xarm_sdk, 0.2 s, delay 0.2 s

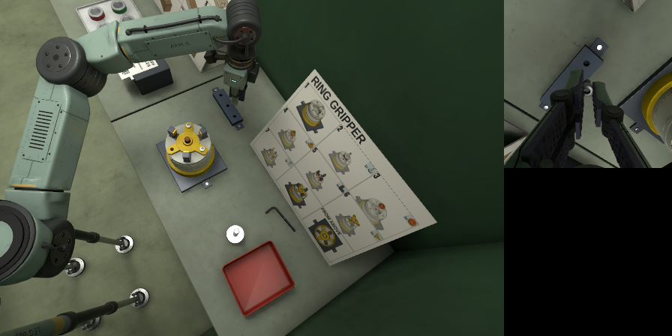R 752 209 120, -1 0 -100, -68 -73 1, 9. Base. Camera 537 -190 760, 24 27 -93, 90 -42 11
arm.set_servo_cartesian([752.3, 209.2, 120.0, 179.6, 0.3, -42.9])
arm.set_gripper_position(61)
base.move(0.0, 0.0, 0.0)

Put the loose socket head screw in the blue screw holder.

arm.set_servo_cartesian([754.1, 209.7, 63.8, 179.8, -0.2, -43.6])
arm.set_gripper_position(0)
base.move(-0.2, 0.1, 0.0)
